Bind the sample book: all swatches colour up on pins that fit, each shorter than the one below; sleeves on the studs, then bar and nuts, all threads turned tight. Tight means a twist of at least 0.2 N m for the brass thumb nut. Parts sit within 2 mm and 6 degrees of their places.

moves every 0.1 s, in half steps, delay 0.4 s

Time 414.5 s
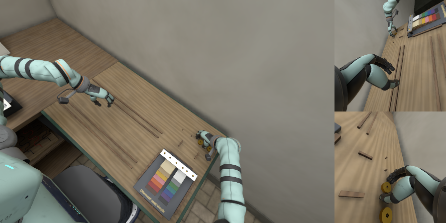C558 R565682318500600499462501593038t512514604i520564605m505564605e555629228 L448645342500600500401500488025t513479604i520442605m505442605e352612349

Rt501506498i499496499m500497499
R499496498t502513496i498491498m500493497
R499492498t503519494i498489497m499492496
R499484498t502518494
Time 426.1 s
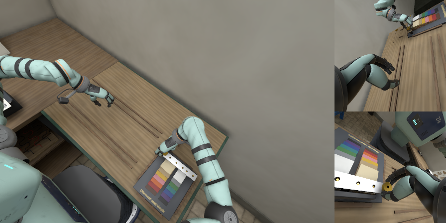C558 R518669299500600500408500461024t513520604i520557606m505558605e552624240 L448645342500600500401500488025t513479604i520442605m505442605e352612349

Rt501515496i499491498m499493498
Ri499491498
Rt501515496
R499496498t502516495
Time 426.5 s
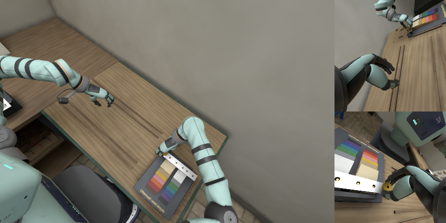C558 R518669299500600500408500461020t513523604i520555605m506556605e552624240 L448645342500600500401500488025t513479604i520442605m505442605e352612349

Ri498491497
hold
R499496498500508500500
R499496498500546500500
R499498496502586499500
R499498496502604499500
R500498496500608500500
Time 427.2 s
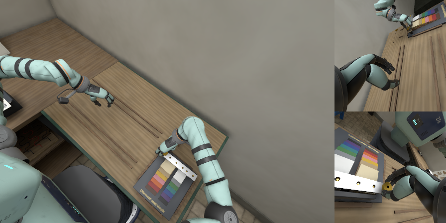C558 R518669299500600500407500462019t513523604i520555605m505555605e552624240 L448645342500600500401500488025t513479604i520442605m505442605e352612349

R500498496501608502500
R499498498503610501500
R499498498502608499500
R499498496500608500500
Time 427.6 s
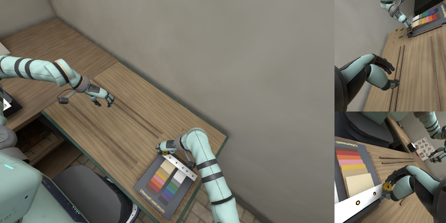C558 R518669299501600499403501525019t512524604i520555605m504555605e556626227 L448645342500600500401500488025t513479604i520442605m505442605e352612348

R499498496500608500500
R499498496502608499500
R499498496502610499500i498489497m501493497
R499498496502610499500t502511497i498492498m501494498
